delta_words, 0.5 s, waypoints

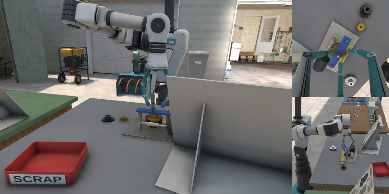R 41 247 655, 0 100 0, 22 0 98, 50, tips 0 -32 199, 28 16 199, -27 15 199. Base. Camera 340, 1 31 95, 100 -3 0

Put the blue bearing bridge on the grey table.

R down 16 tipaway 0 close 12t500508500i493497500m506497500 B499500500
